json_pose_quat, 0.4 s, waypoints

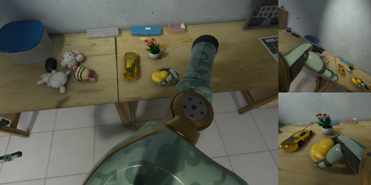R 261 -431 782, 64 42 -64, 55 -84 0, 63, tips 13 3 105, 18 78 105, 3 78 105. L 379 106 1037, -17 -95 -26, -98 18 -3, 81, tips 12 11 103, 17 -89 104, 4 -89 105. Camera 93 -50 1398, 28 -36 -89, -78 -63 0
{"right": {"position": [0.261, -0.431, 0.782], "rotation": [0.122, -0.869, -0.257, -0.405], "gripper": 0.063, "thumb": [0.013, 0.003, 0.105], "index": [0.018, 0.078, 0.105], "middle": [0.003, 0.078, 0.105]}, "left": {"position": [0.379, 0.106, 1.037], "rotation": [0.460, 0.498, -0.617, 0.400], "gripper": 0.081, "thumb": [0.012, 0.011, 0.103], "index": [0.017, -0.089, 0.104], "middle": [0.004, -0.089, 0.105]}}

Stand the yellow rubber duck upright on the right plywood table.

{"right": {"position": [0.261, -0.431, 0.781], "rotation": [0.124, -0.869, -0.260, -0.402], "gripper": 0.076, "thumb": [0.013, -0.006, 0.104], "index": [0.018, 0.085, 0.105], "middle": [0.004, 0.085, 0.105]}, "left": {"position": [0.379, 0.105, 1.037]}}
